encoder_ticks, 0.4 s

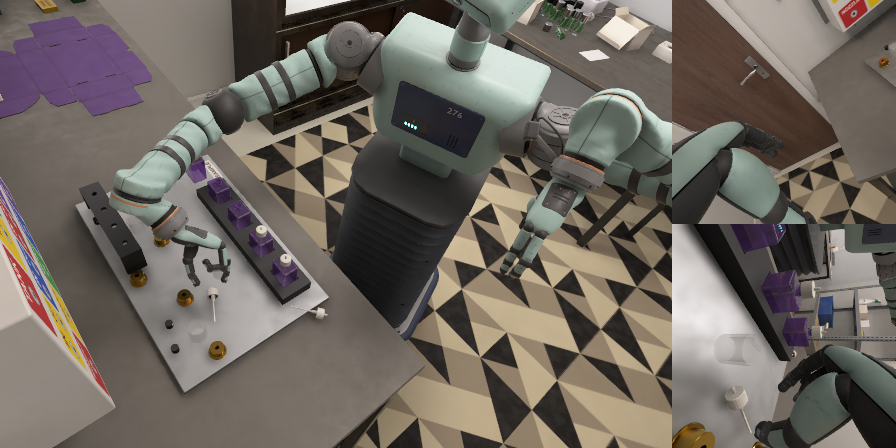R joints 64 47 -31 62 143 -107 -94, 609 -210 72, 42 40 -81, -69 72 0, 23, tips 12 15 104, 13 64 105, 6 36 63. L joints 98 92 -45 134 127 -110 104, 414 228 310, 0 0 -100, -100 0 0, 81, tips 13 10 103, 18 -89 104, 3 -90 105. Torso joints 185. Base. Camera 905 119 784, -60 -22 -77, -49 86 14
2772,2583,1695,2749,3670,831,983,23,12,15,104,13,64,105,6,36,63,3164,3093,1531,3576,3495,797,3235,81,13,10,103,18,-89,104,3,-90,105,185,0,0,2048

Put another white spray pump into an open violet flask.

2759,2576,1698,2747,3649,848,967,23,12,15,104,13,64,105,6,36,62,3163,3093,1531,3575,3494,797,3234,81,13,10,103,18,-89,104,3,-90,105,185,0,0,2048
